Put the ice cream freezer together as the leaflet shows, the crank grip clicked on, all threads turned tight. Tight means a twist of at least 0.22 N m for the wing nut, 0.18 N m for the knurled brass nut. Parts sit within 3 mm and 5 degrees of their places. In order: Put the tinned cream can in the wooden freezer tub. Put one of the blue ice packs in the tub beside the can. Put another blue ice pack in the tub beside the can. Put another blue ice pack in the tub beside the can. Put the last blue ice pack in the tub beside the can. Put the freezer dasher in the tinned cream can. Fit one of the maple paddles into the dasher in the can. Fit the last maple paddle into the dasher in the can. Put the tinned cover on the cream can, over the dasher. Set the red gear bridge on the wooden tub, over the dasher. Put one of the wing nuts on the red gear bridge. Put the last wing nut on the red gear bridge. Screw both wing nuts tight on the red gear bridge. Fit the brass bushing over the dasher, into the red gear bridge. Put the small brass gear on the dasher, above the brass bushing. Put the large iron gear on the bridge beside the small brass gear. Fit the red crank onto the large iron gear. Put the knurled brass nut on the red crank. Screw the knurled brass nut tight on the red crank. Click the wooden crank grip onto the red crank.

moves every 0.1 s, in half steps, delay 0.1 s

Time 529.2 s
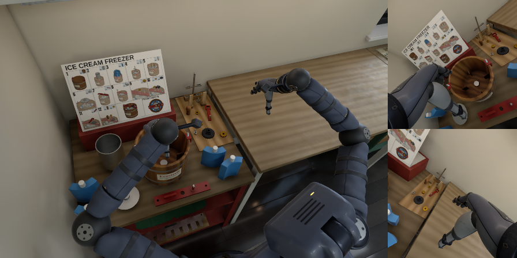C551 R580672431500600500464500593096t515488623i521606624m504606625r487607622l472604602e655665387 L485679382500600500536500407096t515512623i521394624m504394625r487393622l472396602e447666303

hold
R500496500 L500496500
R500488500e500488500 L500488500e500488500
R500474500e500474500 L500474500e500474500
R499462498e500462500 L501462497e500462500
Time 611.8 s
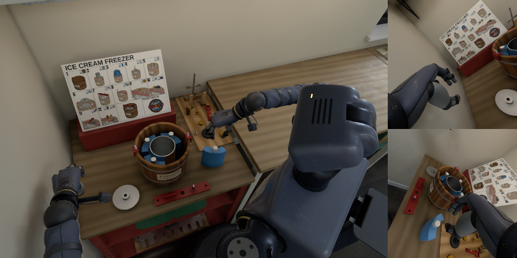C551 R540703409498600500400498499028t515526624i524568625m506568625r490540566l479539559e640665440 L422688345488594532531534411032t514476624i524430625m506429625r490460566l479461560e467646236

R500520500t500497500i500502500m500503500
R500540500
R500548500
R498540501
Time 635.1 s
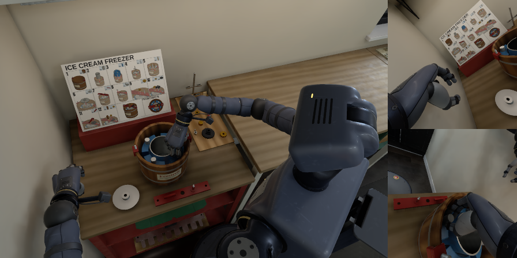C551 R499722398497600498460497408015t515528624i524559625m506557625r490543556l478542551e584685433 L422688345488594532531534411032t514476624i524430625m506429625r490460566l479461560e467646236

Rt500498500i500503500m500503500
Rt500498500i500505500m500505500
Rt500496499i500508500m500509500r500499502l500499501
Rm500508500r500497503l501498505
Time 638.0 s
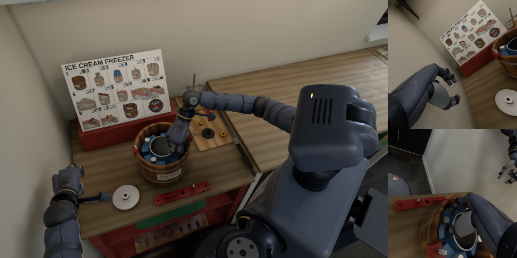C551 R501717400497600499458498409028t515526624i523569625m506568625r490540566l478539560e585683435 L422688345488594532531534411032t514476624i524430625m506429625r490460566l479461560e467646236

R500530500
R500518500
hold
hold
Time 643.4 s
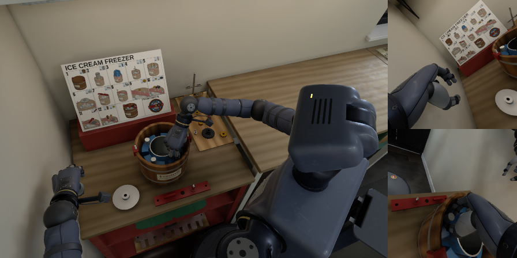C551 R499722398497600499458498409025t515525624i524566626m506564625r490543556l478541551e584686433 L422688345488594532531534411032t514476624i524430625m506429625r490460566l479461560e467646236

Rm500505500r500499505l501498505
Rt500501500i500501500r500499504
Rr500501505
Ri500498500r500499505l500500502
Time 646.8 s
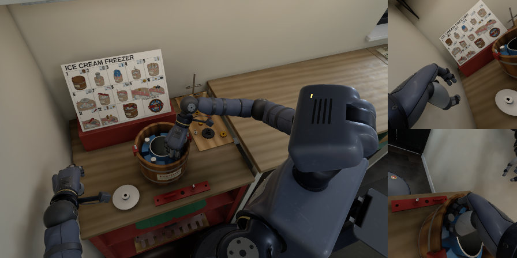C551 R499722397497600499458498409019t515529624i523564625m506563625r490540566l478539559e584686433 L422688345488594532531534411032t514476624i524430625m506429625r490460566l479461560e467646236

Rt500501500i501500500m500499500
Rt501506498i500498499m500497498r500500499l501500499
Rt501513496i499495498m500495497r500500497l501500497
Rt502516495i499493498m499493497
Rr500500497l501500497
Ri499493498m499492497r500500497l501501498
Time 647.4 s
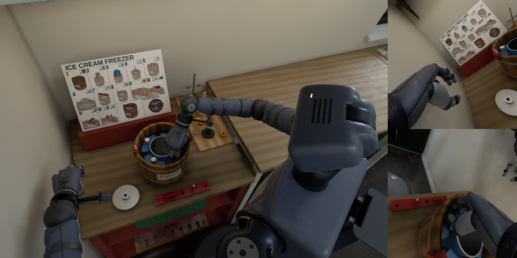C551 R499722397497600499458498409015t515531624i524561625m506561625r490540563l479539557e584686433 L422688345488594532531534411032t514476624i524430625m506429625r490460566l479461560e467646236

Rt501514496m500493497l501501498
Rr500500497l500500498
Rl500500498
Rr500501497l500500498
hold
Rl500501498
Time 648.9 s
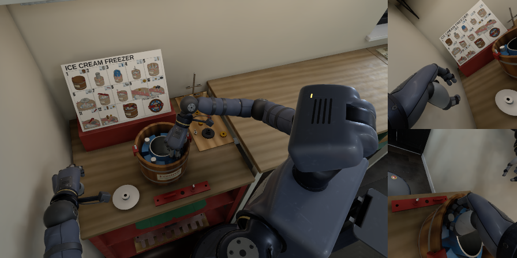C551 R499722397497600499458498409014t515531624i524561625m506560625r490543556l478542551e584686433 L422688345488594532531534411032t514476624i524430625m506429625r490460566l479461560e467646236

R501492504
R503494508
R503496508500498500500
hold
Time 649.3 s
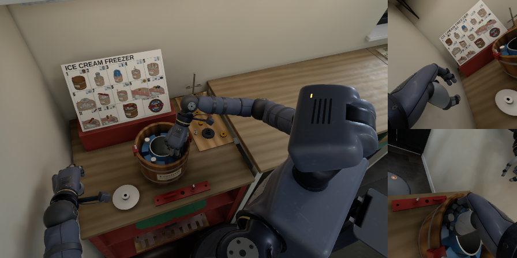C551 R499721398497600499458498409014t515532624i524561625m506560625r490543556l478542551e584685433 L422688345488594532531534411032t514476624i524430625m506429625r490460566l479461560e467646236

R501496502500500500500
R500494500
R500496500
R500500500
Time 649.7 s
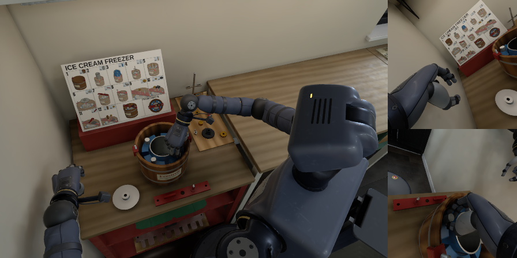C551 R499720399497600499458498409014t515532624i524561625m506560625r490543556l478542551e584685433 L422688345488594532531534411032t514476624i524430625m506429625r490460566l479461560e467646236

R502504499
R502506499
R500504500
R500502500t500515496m500494498
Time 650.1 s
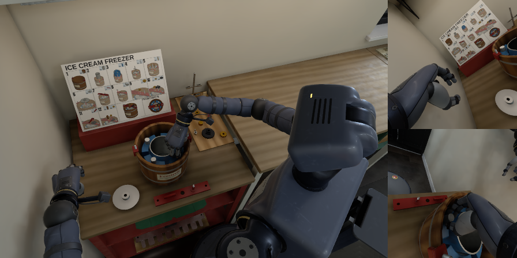C551 R499722399497600499458498409014t515532624i524561625m506560625r490543556l478542551e584686433 L422688345488594532531534411032t514476624i524430625m506429625r490460566l479461560e467646236

hold
hold
R500504500t500507498i499496499m500497499
Rt500500499i500499500m500500499
Rt500498500i500502500m500501500
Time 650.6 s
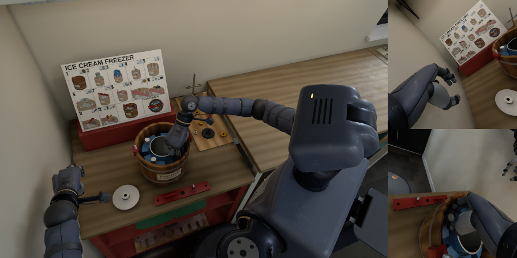C551 R499722399497600499458498409014t515531624i524561625m506560625r490543556l478542551e584686433 L422688345488594532531534411032t514476624i524430625m506429625r490460566l479461560e467646236

Rt500498500i500503500m500503500
Rt500497500i500505500m500505500
Rt500496500i500505500m500507500r500499502l500499501
Rt500496500r500497503l500500503
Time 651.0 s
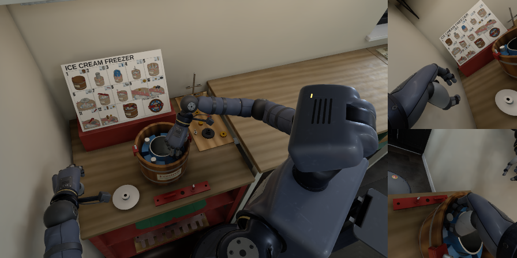C551 R499722399497600499458498409021t515528624i524564625m506563625r490543556l478542551e584686433 L422688345488594532531534411032t514476624i524430625m506429625r490460566l479461560e467646236

Rt500499500r500499505l501498504
Rr500499503l501498506
Rm500501500r500500502
Rr500499505l500499504
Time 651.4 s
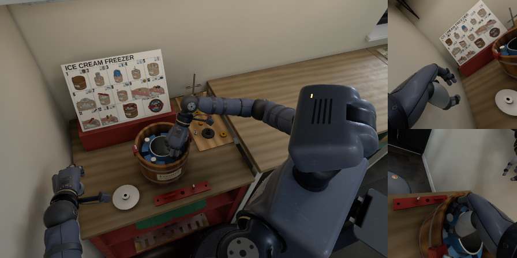C551 R499722398497600499458498409028t515525624i524568625m506568625r490541561l479540555e584686433 L422688345488594532531534411032t514476624i524430625m506429625r490460566l479461560e467646235

Rl500500502
hold
hold
R500486500r500500501
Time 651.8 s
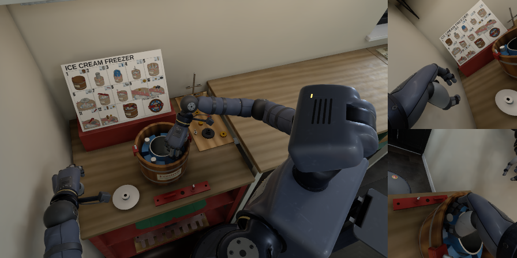C551 R499722398497600499458498409028t515525624i524568625m506568625r490540565l478539559e584686433 L422688345488594532531534411032t514476624i524430625m506429625r490460566l479461560e467646236

R500464500
R500444500
R501434497
R500434500
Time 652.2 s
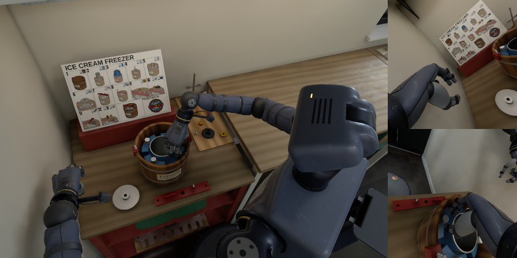C551 R499714398497600499458498409028t515525624i524568625m506569625r490540566l478539559e583682435 L422688345488594532531534411032t514476624i524430625m506429625r490460566l479461560e467646236

R500442500
R500460500
hold
hold
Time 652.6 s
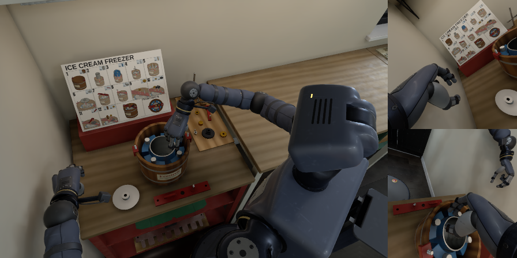C551 R499703398497600499458498409028t515525624i524568625m506569625r490540566l478539559e581679436 L422688345488594532531534411032t514476624i524430625m506429625r490460566l479461560e467646236

hold
R504518499e507502502
R506538500
R507550502
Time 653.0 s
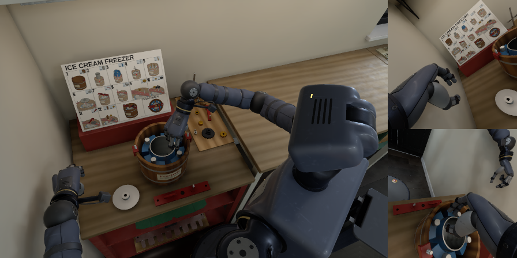C551 R499706398497600499458498409028t515525624i524568625m506569625r490540566l478539559e582679436 L422688345488594532531534411032t514476624i524430625m506429625r490460566l479461560e467646236

R507554502
R504548501
R502542499
R501536497
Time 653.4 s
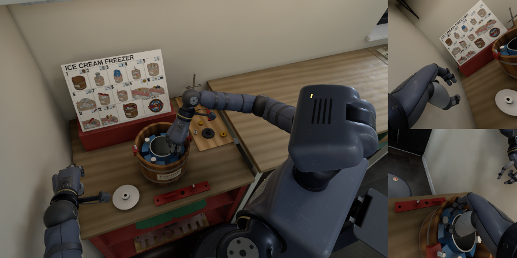C551 R501716399497600499458498409028t515525624i524568625m506569625r490540566l478539559e585684435 L422688345488594532531534411032t514476624i524430625m506429625r490460566l479461560e467646236

R501532497
R500518500
hold
hold
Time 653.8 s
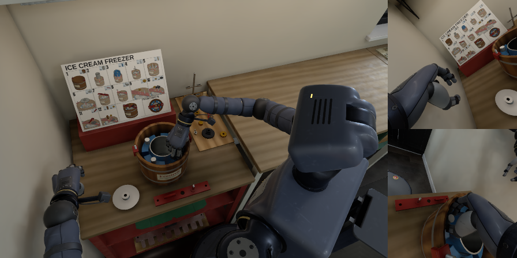C551 R501722398497600499458498409028t515525624i524568625m506569625r490540566l478539559e586686434 L422688345488594532531534411032t514476624i524430625m506429625r490460566l479461560e467646236

R500500500t500504500i500496500m500496500
Rt500505500
Ri500496500m500496500
Rt500504500i500495500m500495500
Rt500499500
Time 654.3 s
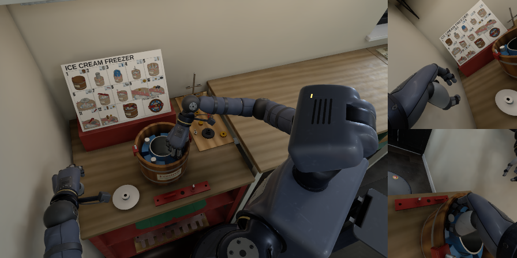C551 R501722398497600499458498409021t515529624i524564625m506565625r490540566l478539559e586686434 L422688345488594532531534411032t514476624i524430625m506429625r490460566l479461560e467646236

Ri500495500m500495500
Ri499500500m500495500
Rt500506499i499498499m500499499
Rt501512497i499496498m500497498r500500498l501500498
Rt502517495i499493497m500495496r500500497
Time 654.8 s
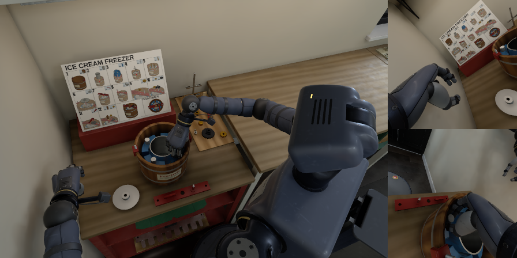C551 R500722398497600499458498409017t515528624i524561625m506560626r490540566l478539559e586686434 L422688345488594532531534411032t514476624i524430625m506429625r490460566l479461560e467646235

Rt501514496i499494498m500494497l501500497
Rt501510498i499495499m500495498r500500497
Rr500500497l501500498
Rr500500497l500500498
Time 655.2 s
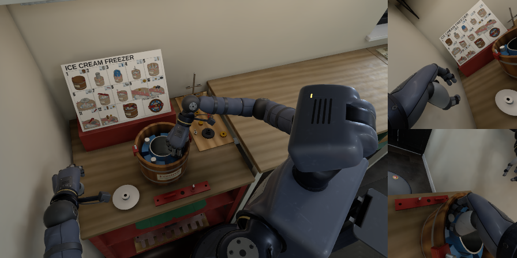C551 R501722398497600499458498409015t515530624i524561625m506560625r490540562l479539556e586686434 L422688345488594532531534411032t514476624i524430625m506429625r490460566l479461560e467646236

Rt501510497r500500497l500500498
hold
Rr500501497l500501498
hold
hold
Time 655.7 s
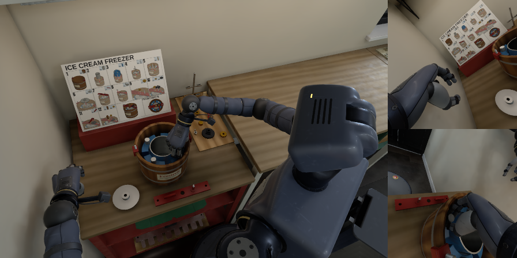C551 R501722398497600499458498409015t515530624i524560625m506560625r491541558l479540553e586686434 L422688345488594532531534411032t514476624i524430625m506429625r490460566l479461560e467646236

Rm500496498r499501499l500501499
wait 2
R502496499r500501499l500501499
R500492500
R500488500
R497486499501500502500t501512497i499494498m499495498r500501499
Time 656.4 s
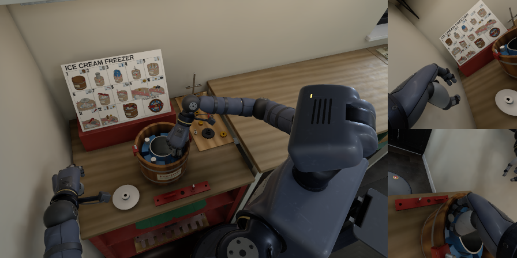C551 R501721398497600499458498409015t515530624i524561625m507561625r490542556l478542551e586685434 L422688345488594532531534411032t514476624i524430625m506429625r490460566l479461560e467646236

R497490497t501513497i499493498m499494498
R495496497501500504500t501515495i499492497
R495496497501500504500
R495496497501500504500t501516495i498491497m500492497
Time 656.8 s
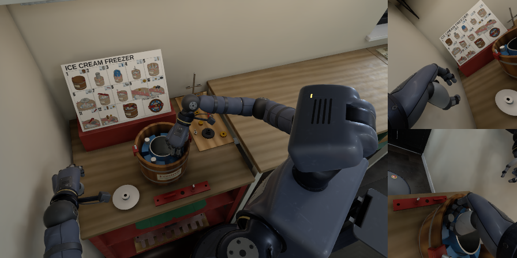C551 R500720398495600500458498409014t515531624i524560625m506560625r490543556l478542551e585685434 L422688345488594532531534411032t514476624i524430625m506429625r490460566l479461560e467646236

hold
hold
hold
hold
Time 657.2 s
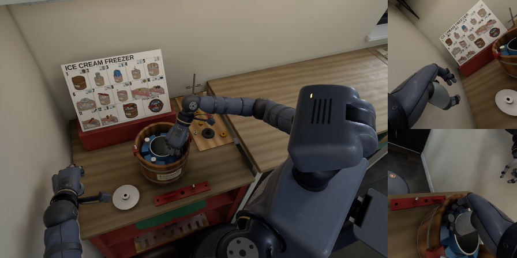C551 R499720398494600500458498409014t515531624i524560625m506560625r490543556l478542551e585685434 L422688345488594532531534411032t514476624i524430625m506429625r490460566l479461560e467646236

R502500499
R502502499
R500504500
R500504500
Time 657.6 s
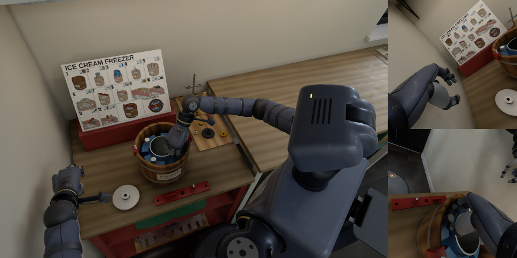C551 R499721398494600500458498409014t515531624i524560625m506560625r490543556l478542551e585685434 L422688345488594532531534411032t514476624i524430625m506429625r490460566l479461560e467646236

R499504498
R502504499
R502504499
hold
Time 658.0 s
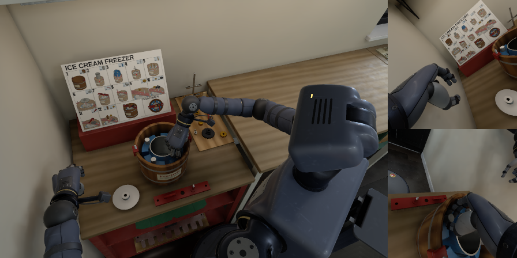C551 R499721398494600500458498409014t515531624i524560625m506559625r490543556l478542551e586686433 L422688345488594532531534411032t514476624i524430625m506429625r490460566l479461560e467646236

hold
R498506501t502512497i499493498m500495498
Rt501504499i500498499m500498499
R499504498t500499500i500501500m500501500
R499504498t499498500i500503500m500503500
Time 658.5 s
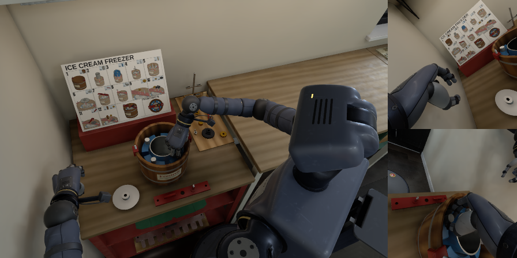C551 R499721398494600500458498409015t515530624i524560625m506559625r490543556l478542551e585686433 L422688345488594532531534411032t514476624i524430625m506429625r490460566l479461560e467646236

Rt499498499i500504500m500504500
Rt500497499i500504500m500505500
Rt500497499i500505500m500506500r500500503l501498502
Rt501498500r500499503l500499503
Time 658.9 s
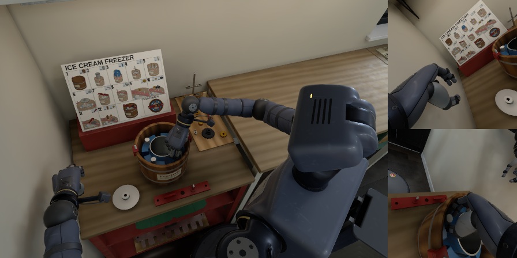C551 R499722398494600500458498409024t514525624i524565625m506564625r490543556l478542551e585686433 L422688345488594532531534411032t514476624i524430625m506429625r490460566l479461560e467646236

Rr500498507l501498506
Ri500501500r500499503l500499503
Rr500500502l501498503
Rt500501500r500500502l501499503
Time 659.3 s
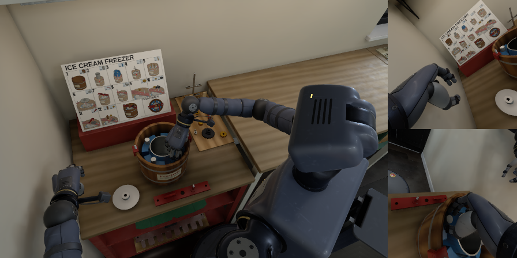C551 R499722398494600500458498409030t515523624i524568625m506568625r490541562l479539557e585686433 L422688345488594532531534411032t514476624i524430625m506429625r490460566l479461560e467646235

R500496500r500500503
R500476500r500500502l500500502
R500454500r500500502
R502438499t500502500
R502434499
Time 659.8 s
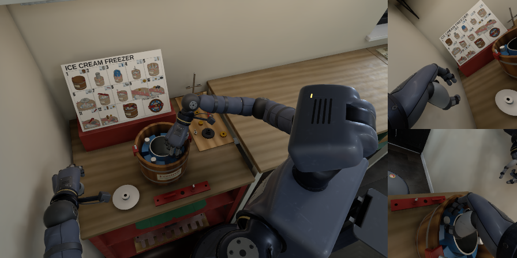C551 R499717398494600500458497409029t515524624i524568625m506568625r490541564l479539559e585684434 L422688345488594532531534411032t514476624i524430625m506429625r490460566l479461560e467646236

R500438500r500499501
R500450500
R500472500
R500490500
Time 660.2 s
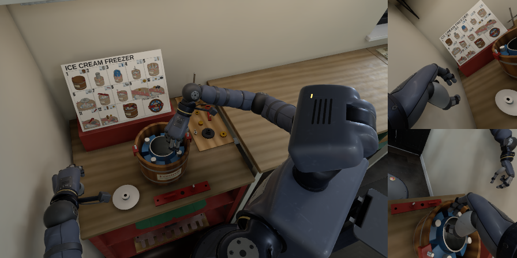C551 R499704398494600500458498409028t515525624i524568625m506568625r490540566l479539559e582679436 L422688345488594532531534411032t514476624i524430625m506429625r490460566l479461560e467646236

hold
hold
R503528503t500498500i500503500m500503500
R506554506
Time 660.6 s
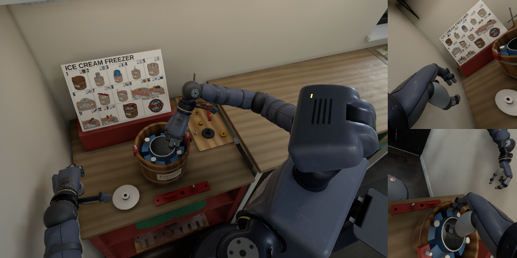C551 R499703398494600500458498409028t515525624i524568625m506568625r490540566l479539559e582679436 L422688345488594532531534411032t514476624i524430625m506429625r490460566l479461560e467646236

R506566506
R506564504e520518496
R505556503
R501544502
